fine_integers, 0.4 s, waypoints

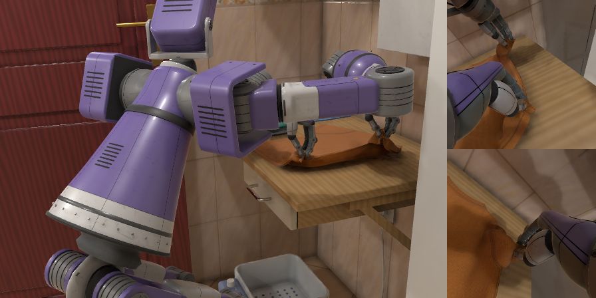R 539 -350 870, -11 -21 -97, 69 -72 8, 0, tips 17 43 122, 22 59 125, 5 58 125, -12 53 122. L 374 -196 838, -15 -21 -97, -77 64 -2, 0, tips 13 -44 122, 19 -57 126, 4 -57 125, -12 -51 122. Base. Camera -684 -755 1268, 74 58 -33, 61 -79 -5
53901,-34999,87015,27679,10896,-2756,0,1706,4343,12228,2238,5920,12527,459,5767,12534,-1229,5310,12200,37392,-19635,83773,12248,-26377,1871,0,1274,-4429,12224,1910,-5733,12551,362,-5685,12532,-1221,-5144,12162,0,0,0

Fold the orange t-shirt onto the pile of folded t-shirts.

56858,-30980,88288,26884,10705,-4140,0,1954,6920,10889,2008,3998,11702,484,4788,12080,-1229,5338,12197,38793,-17685,84510,11722,-25262,2730,0,1958,-7094,10783,1959,-3741,11684,457,-4685,12073,-1221,-5134,12161,0,2,3
